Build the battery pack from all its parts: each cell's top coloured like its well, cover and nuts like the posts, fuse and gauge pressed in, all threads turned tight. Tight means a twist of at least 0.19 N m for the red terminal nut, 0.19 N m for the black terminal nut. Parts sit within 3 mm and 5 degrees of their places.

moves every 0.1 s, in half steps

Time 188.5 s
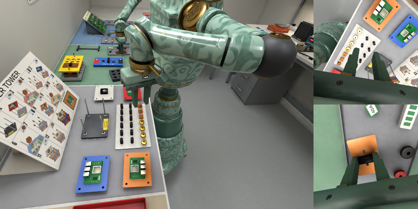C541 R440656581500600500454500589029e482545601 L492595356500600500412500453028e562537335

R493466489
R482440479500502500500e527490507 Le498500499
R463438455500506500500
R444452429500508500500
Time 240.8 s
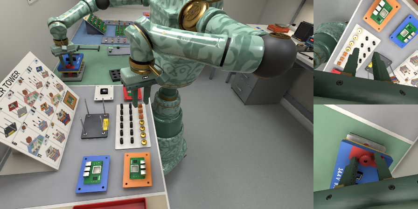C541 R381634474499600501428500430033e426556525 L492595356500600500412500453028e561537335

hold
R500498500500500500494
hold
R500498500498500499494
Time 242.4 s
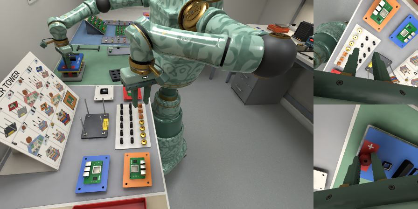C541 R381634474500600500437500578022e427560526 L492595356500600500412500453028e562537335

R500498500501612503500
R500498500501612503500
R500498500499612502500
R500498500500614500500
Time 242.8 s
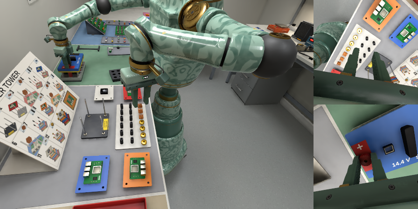C541 R381634473500600500513500599022e428562526 L492595356500600500412500453028e562537335

R500498500500614500500
R500498500501614503500
R500498500501612503500
R500498500500614500500
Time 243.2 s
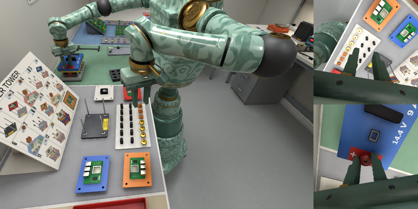C541 R381634473499600501582500558022e428565526 L492595356500600500412500453028e562537335

R500498500500590500500
R500498500500548500500
hold
hold
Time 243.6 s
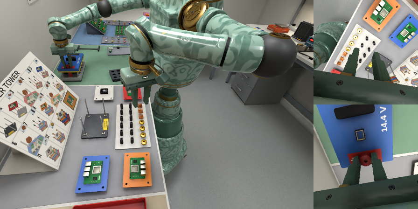C541 R381634473500600501598500521023e429566526 L492595356500600500412500453028e561537335

R500498500500502500510
R500498500500502500509
hold
hold
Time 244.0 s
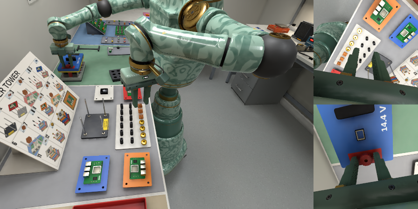C541 R381634473500600501598500520032e429566526 L492595356500600500412500453028e561537335

R501494503
R502466505
R506438513500496500500
R517438542500482500500e500474566
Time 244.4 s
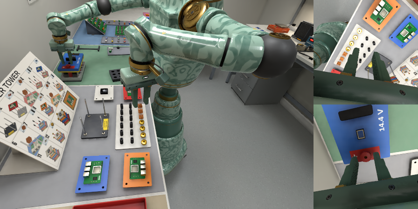C541 R381627474500600501598500521032e428562529 L492595356500600500412500453028e561537335

R531460575500464500500
R538490596500440500500
R542510602499422497500
R543522605501414498500
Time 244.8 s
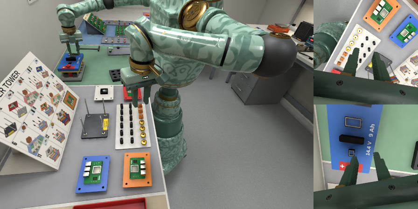C541 R388624492499600500582501557032e431559551 L492595356500600500412500453028e561537335

R542522602501414498500
R542520604501414498500
R542520604499414497500
R542520602498414499500
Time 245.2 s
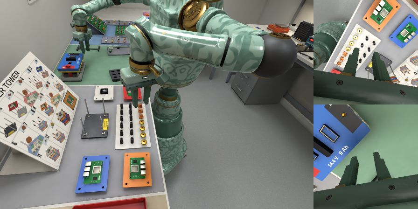C541 R397628514499600500532500595032e441557570 L492595356500600500412500453028e562537335

R542520602500414500500
R542518602501412498500
R542518602501412498500
R542520602500414500500
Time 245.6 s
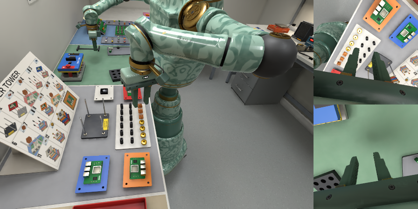C541 R406632536500600500470500595032e454553585 L492595356500600500412500453028e562537335

R540520603500414500500
R540520601500414500500
R540518601500414500500
R542518602500414500500
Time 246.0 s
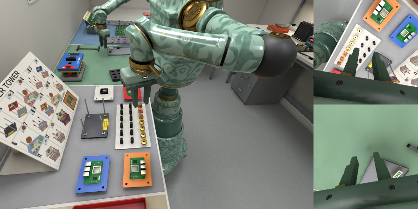C541 R414637557499600499420500559032e468549595 L492595356500600500412500453028e562537335

R542520604501412498500
R540520601501412498500
R540518601500416500500
R540518601500432500500
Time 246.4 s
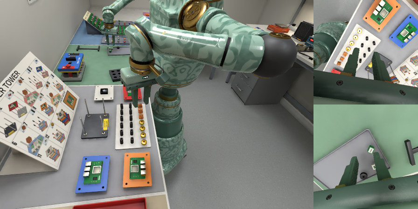C541 R423641579500600500400500501032e479545600 L492595356500600500412500453028e562537335

R540520601500450500500
R535528587500472500500
R526532569
R516522540502498501500
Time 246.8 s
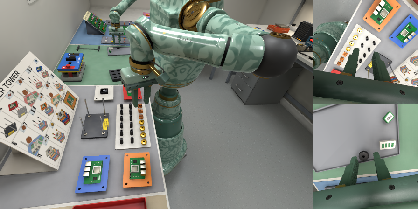C541 R430647597500600500403500477032e483543601 L492595356500600500412500453028e562537335

R506508513
hold
hold
hold
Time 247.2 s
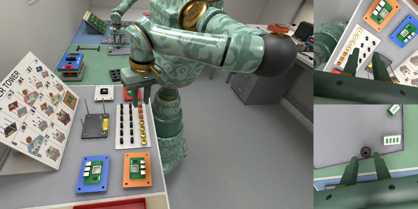C541 R431648599500600500403500477032e483543601 L492595356500600500412500453028e561537335

hold
R499500497
hold
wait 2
R500500500500500500504
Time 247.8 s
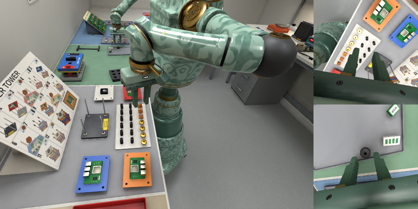C541 R431648599500600500403500477032e483543601 L492595356500600500412500453028e561537335

hold
R500508500
R501522498
R501534498
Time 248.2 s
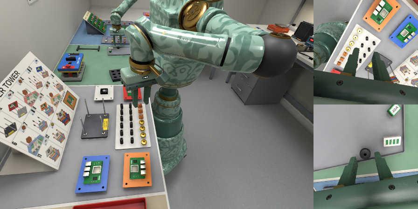C541 R431650598500600500403500477036e482544601 L492595356500600500412500453028e561537335

R502538501
R502528501
R500512500
hold
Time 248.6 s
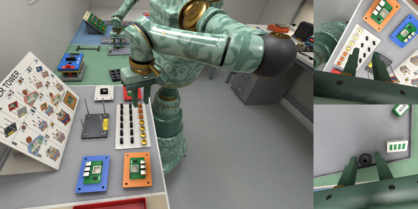C541 R431656598500600500403500477036e479546600 L492595356500600500412500453028e561537335

hold
R502500501
hold
R502500501500500500478
hold
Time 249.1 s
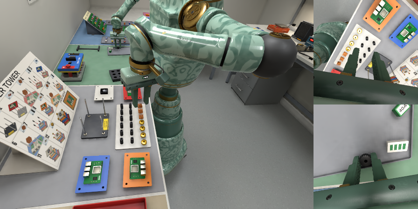C541 R431656598500600500403500477022e479546600 L492595356500600500412500453028e561537335

hold
hold
R496482494
R489454483
R473444463500496500500
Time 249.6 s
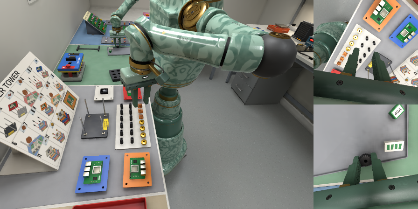C541 R430652597500600500403500477022e480545601 L492595356500600500412500453028e561537335

R454454437500490500500
R440468419500480500500
R435476413500472500500
R435478413498466499500
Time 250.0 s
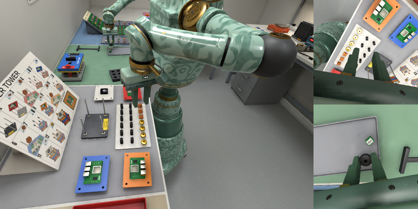C541 R419644582500600500406500465022e475546599 L492595356500600500412500453028e561537335

R435478413498464499500
R435478413500464500500e436518466
R437478414500466500500e433512461
R437476414499466502500
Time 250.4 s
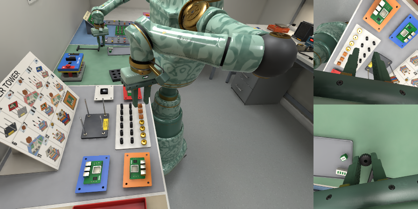C541 R405639564500600500419500442022e463550592 L492595356500600500412500453028e561537335

R437480414500466500500
R435478413500466500500
R437478414500464500500
R437478414499464502500
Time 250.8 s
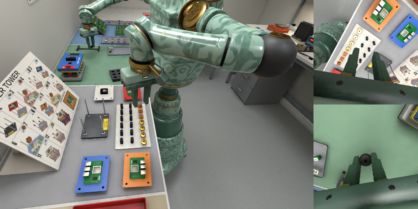C541 R392635545500600500436500423022e449553581 L492595356500600500412500453028e561537335

R437478414499466502500
R438478412499470502500
R438478412500476500500
R442484420500484500500
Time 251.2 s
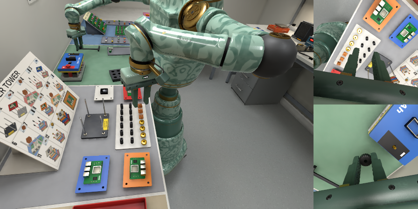C541 R378630527500600500455500411022e436553564 L492595356500600500412500453028e561537335

R448496431
R464502451
R485502478
hold
